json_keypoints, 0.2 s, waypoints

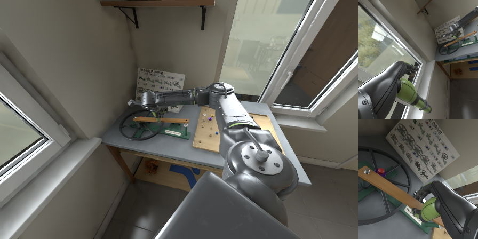R 525 -385 137, -6 -4 -100, 57 -82 0, 21, tips 14 28 124, 24 64 126, 6 64 125, -10 43 56, -22 42 51. L 207 271 499, 24 -11 -97, -87 43 -26, 96, tips 15 12 123, 21 -106 124, 4 -106 125, -13 -107 122, -28 -104 102. Base. Head -48 42. Camera 77 -62 618, 50 -55 -67, -74 -67 0
{"right": {"points": [532.0, -379.9, 256.2, 513.3, -368.0, 136.6, 536.5, -401.3, 136.5], "thumb": [14.0, 28.0, 124.1], "index": [23.8, 63.5, 125.7], "middle": [6.4, 63.7, 125.0], "ring": [-9.8, 42.9, 56.1], "little": [-21.8, 41.8, 50.9]}, "left": {"points": [178.3, 283.9, 615.1, 156.4, 295.9, 484.2, 256.7, 246.1, 514.2], "thumb": [15.1, 12.0, 123.1], "index": [21.1, -105.7, 124.2], "middle": [4.0, -106.2, 125.3], "ring": [-12.6, -106.9, 121.5], "little": [-28.2, -104.4, 102.2]}, "base": [0.0, 0.0, 0.000], "head": [-0.836, 0.734]}

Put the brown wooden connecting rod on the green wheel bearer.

{"right": {"points": [532.0, -380.2, 254.7, 517.4, -374.5, 135.1, 532.2, -395.6, 135.0], "thumb": [15.4, 49.7, 117.2], "index": [22.4, 54.2, 123.0], "middle": [5.5, 54.3, 121.2], "ring": [-10.0, 43.1, 56.1], "little": [-21.1, 41.0, 51.5]}}
